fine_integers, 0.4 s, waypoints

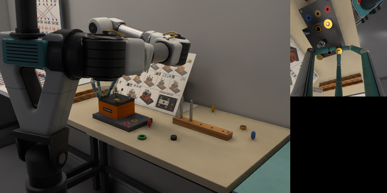R 495 74 110, 0 1 -100, -33 94 0, 24, tips 0 -18 200, 16 10 200, -15 10 199. Base. Camera -668 -609 532, 88 36 -31, 38 -92 -1
49520,7364,10998,-5300,30943,80,2366,0,-1794,19963,1617,1017,19974,-1485,952,19940,0,0,0

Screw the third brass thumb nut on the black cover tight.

49559,7415,11224,-19598,24535,52,3041,0,-2119,19959,1879,1105,19971,-1871,1118,19943,4,-14,1
